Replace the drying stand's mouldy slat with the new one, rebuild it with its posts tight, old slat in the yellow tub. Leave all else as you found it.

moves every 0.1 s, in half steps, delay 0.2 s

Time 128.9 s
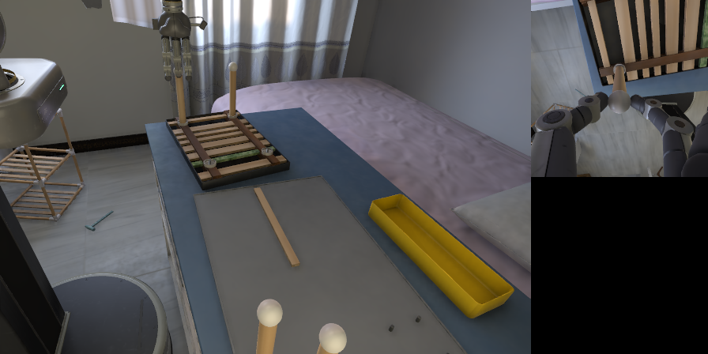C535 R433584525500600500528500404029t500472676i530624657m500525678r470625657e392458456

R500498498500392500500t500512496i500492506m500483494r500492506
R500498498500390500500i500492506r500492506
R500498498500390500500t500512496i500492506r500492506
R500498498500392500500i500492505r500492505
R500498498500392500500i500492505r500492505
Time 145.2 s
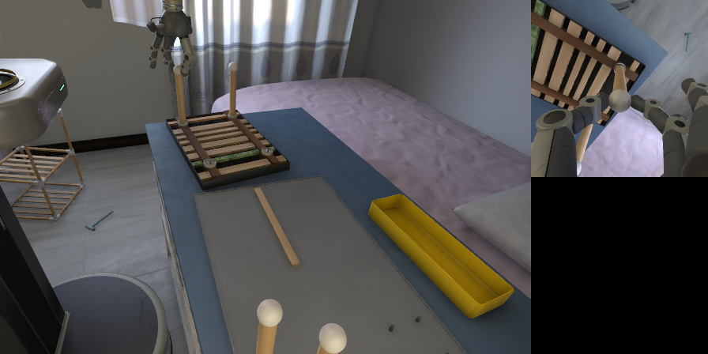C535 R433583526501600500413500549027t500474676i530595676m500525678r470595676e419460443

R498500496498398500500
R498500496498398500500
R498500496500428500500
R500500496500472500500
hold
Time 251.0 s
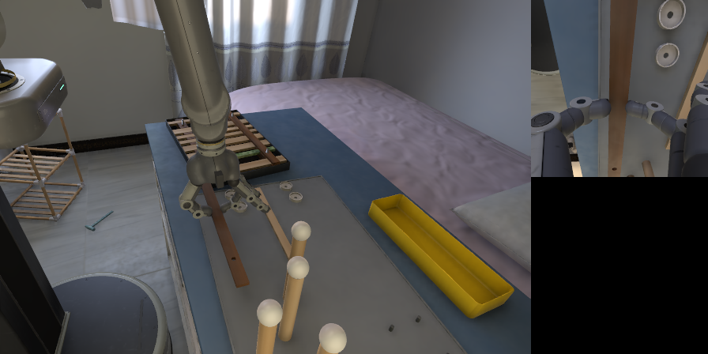C535 R481628394504600502594495535018t500477658i530611668m500518661r470613667e447465390

R513526458
R508538478498502498500
R504540492
R500534498
R498526500
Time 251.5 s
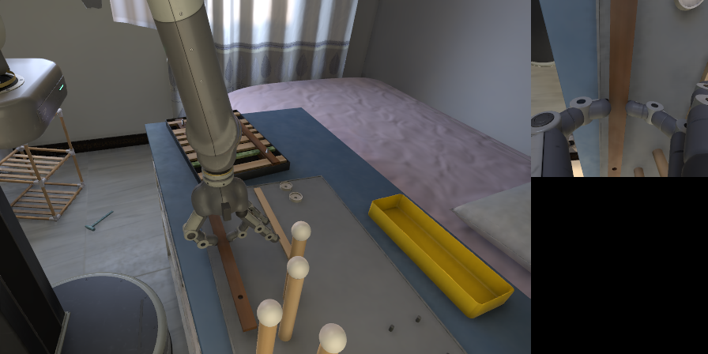C535 R486634378505600502594495533018t500477658i530611668m500518661r470613667e451472378

R500518502
hold
R500502500
hold
hold
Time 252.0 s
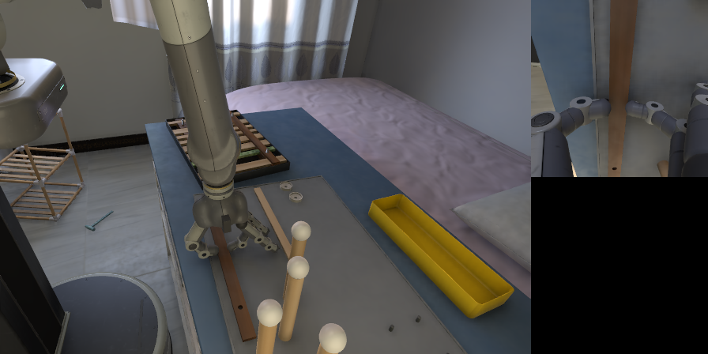C535 R486641378505600501594495533018t500477658i530611668m500518661r470613667e454477378

R500500500502498500500t500502500i500505497m500497498r500503498
Rt500501500i500502499m500499499r500501499
Rt500499500i500499500m500501500r500499500
Rt500497500m500502500r500499501
Rt500496500i500497502m500504500r500498502
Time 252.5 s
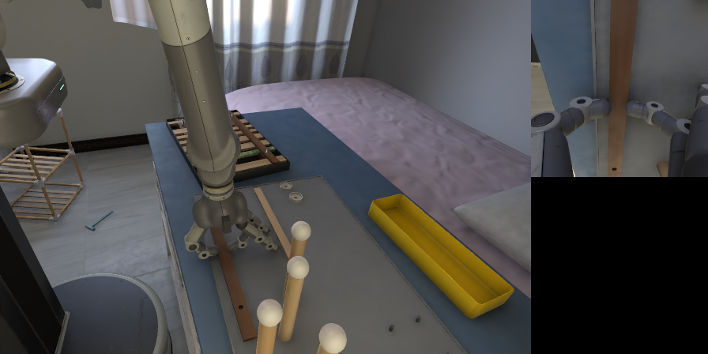C535 R486641378505600502594495533018t500477658i530613666m500518660r470614666e454477377

Rt500495500i500502499m500508500r500504497
Rt500497500i500509494m500506500r500507494
Ri500511491r500510492
Ri500510492
R500490500r500508493
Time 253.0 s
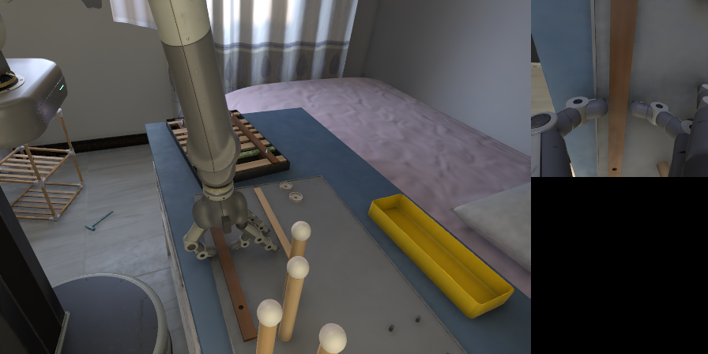C535 R486641378505600502594495533029t500472658i530614666m500525661r470614666e454477377

R500476502i500503497
R500460514i500501499r500503497
R501448530r500504497
R503454562500498502500i500501499
R506474596500496502500r500502498
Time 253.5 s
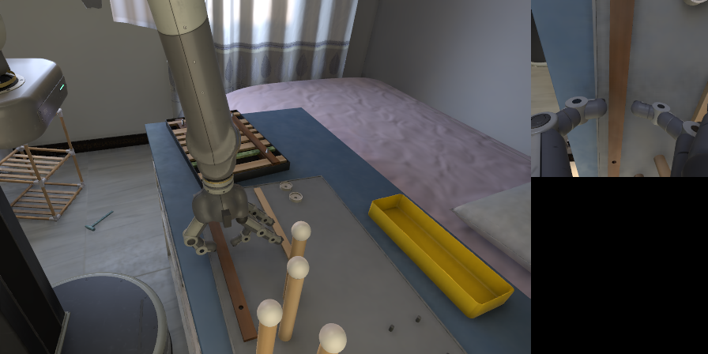C535 R486636379505600502594494533031t500471658i530623658m500526661r470622660e451473378

R509490618498496500500
R509492626498496500500
R507492628500496500500
R509494628
R509496628500496500500
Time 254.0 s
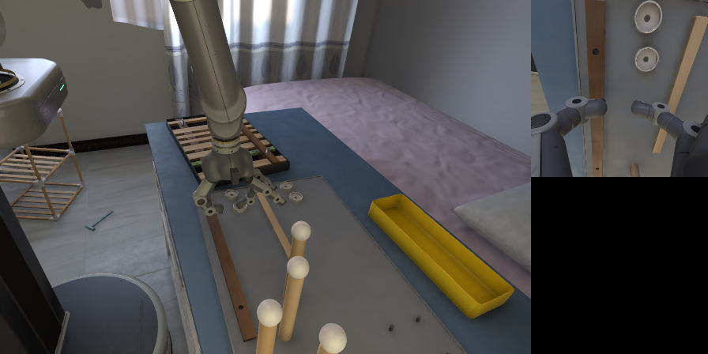C535 R488629405505600501593495536031t500471658i530624657m500526661r470625657e449468398

R509494628
R507492628502496500500
R507492628502496500500
R509494628500496500500
R509494628500496500500
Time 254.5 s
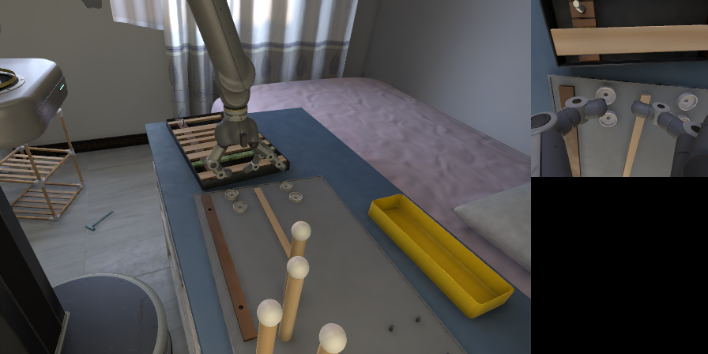C535 R490627441505600502592495539031t500471658i530624657m500526661r470625657e445470422

R509494628500496500500
R509494628502496498500
R507494628502496498500
R507494628500496500500
R509494624500496500500
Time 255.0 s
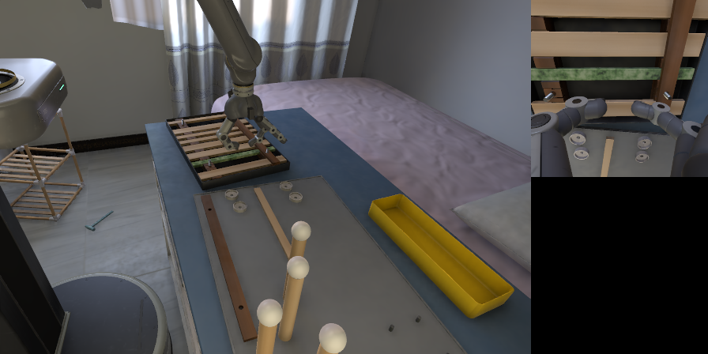C535 R492625473504600501591496542031t500471658i530624657m500526661r470625657e440478442

R509496620502496498500
R508508602502496498500
R504528572
R503540540
R502536516
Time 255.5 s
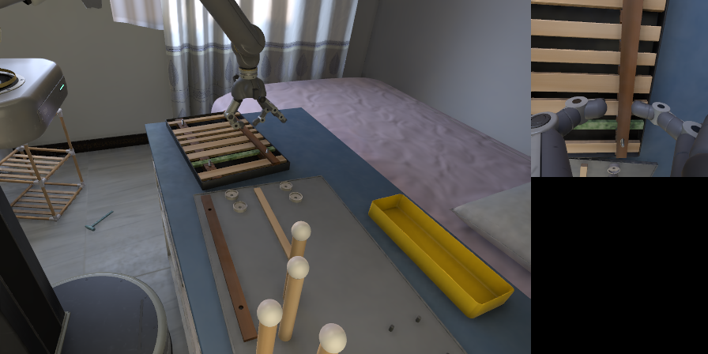C535 R495625510504600501589496545031t500471658i530624657m500526661r470625657e436492457

R502524504
hold
hold
R500498498
Rt500501500m500499500
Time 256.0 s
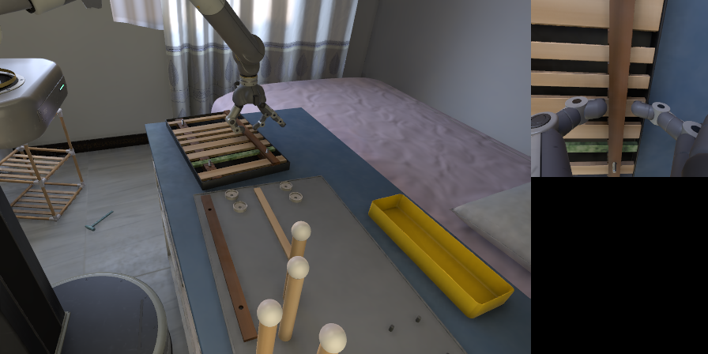C535 R495632516504600502589495546031t500471658i530624657m500526661r470625657e437501461

R500506498t500505500m500494500
R500516498500498500500
R500516498t500505500m500494500
Rm500494500
Rt500503500m500494500
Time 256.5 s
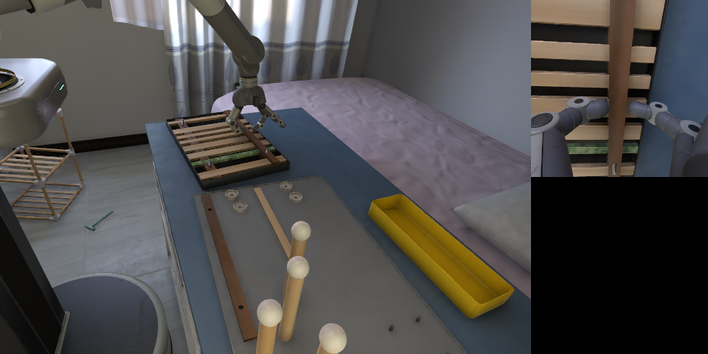C535 R495634515505600502589495546024t500475658i530624657m500522661r470625657e438502461

Rt500498499m500494499
Rt500500498i500499501m500497497r500498501
Rt500501498i500494505r500494505
Rt500504499i500493506m500497498r500493506
Ri500492506r500494505
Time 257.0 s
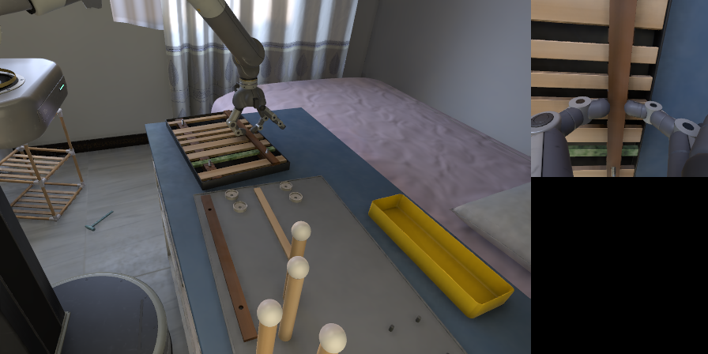C535 R495635515505600502588495546018t500475658i530624657m500517661r470624658e438502461

R500500500i500493506r500493506
Ri500494504r500494504
Rm500495498r500496503
R500498500i500499500r500499500
R500496500i500499501r500498501
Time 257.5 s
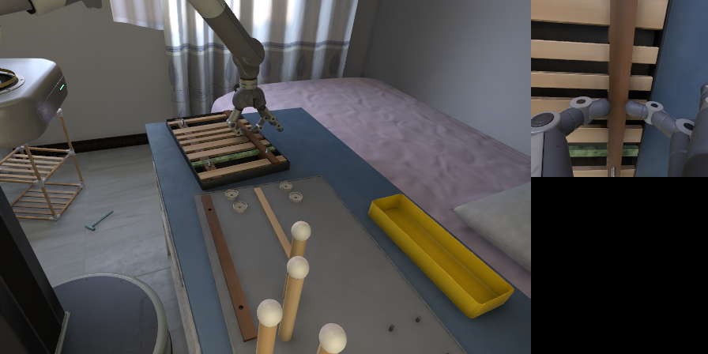C535 R495635515505600502588495546018t500476658i530614666m500518661r470614666e438502461

R500490500
R500484498
R500480498
R500480500
R500480500
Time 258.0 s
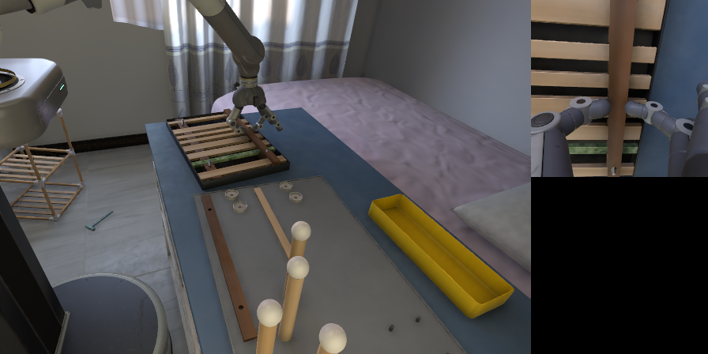C535 R495633515505600502588495546018t500476659i530611668m500517661r470611668e438501460

R500480500
R500484500
hold
hold
R500498500
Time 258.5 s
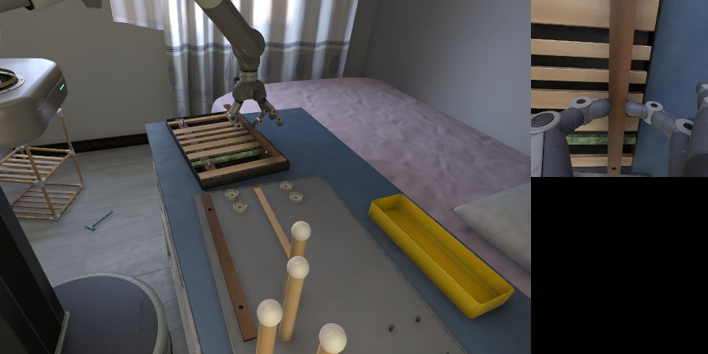C535 R495628515505600502588495546018t500476659i530611668m500517661r470611668e437497460

R500490500
R500478496
R504466488
R509460474
R517470452500502500500
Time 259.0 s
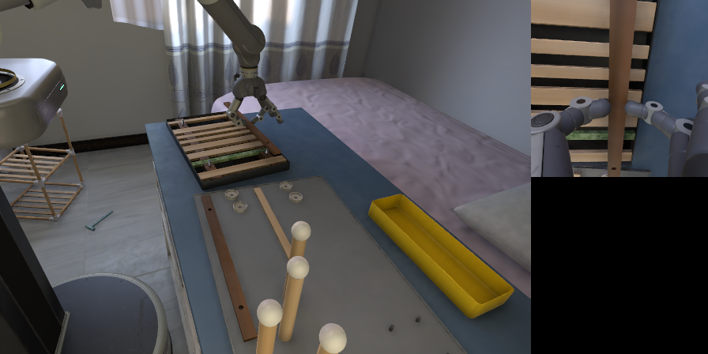C535 R495625515505600502588495546018t500476659i530611668m500517661r470611668e436495459

R526488433
R534502411500504502500
R538506397
R540508389500504500500
R540506389500504500500e525482451
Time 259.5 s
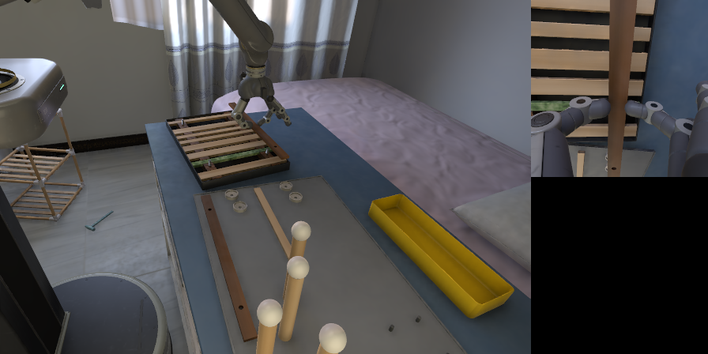C535 R501620500505600502589495545018t500476659i530611668m500517661r470611668e439487451

R538508389
R540508389500504500500
R541508387
R541506389498504500500
R540508389
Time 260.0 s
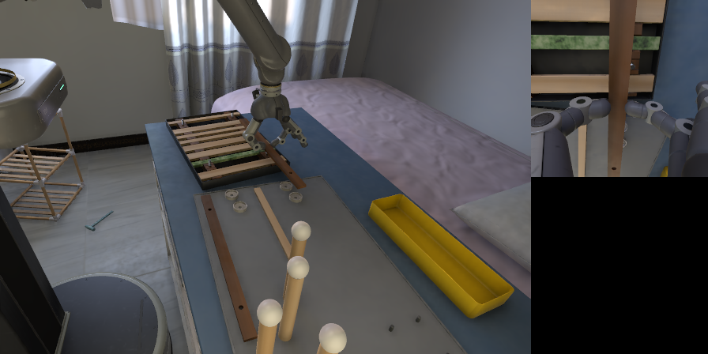C535 R513622466505600503591495542018t500476659i530611668m500517661r470611668e447482436

R542508391500504500500
R543508387500504500500
R541508389
R540508391500504500500
R540506389
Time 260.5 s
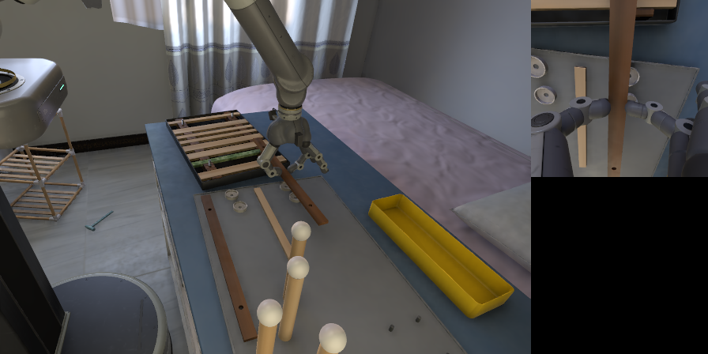C535 R524624438505600502592495539018t500476659i530611668m500517661r470611668e455483419

R540506389500504500500
R538508389
R540508389498504498500
R540508389
R540506391500502498500
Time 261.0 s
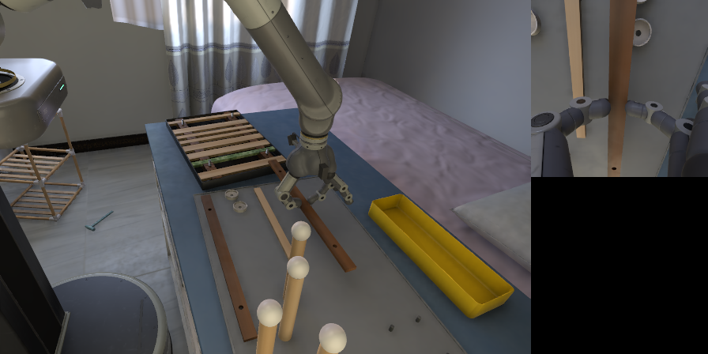C535 R536627405504600502593495536018t500476659i530611668m500517661r470611668e462488401

R538508395500504500500
R534508409
R526510429
R517524454500502498500
R509538474
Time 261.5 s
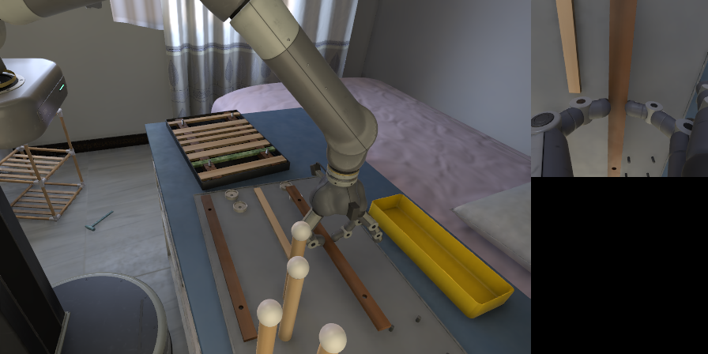C535 R546629377504600502594495534018t500476659i530611668m500517661r470611668e466498385

R504542490
R502536498
R500526502
R500518502
hold
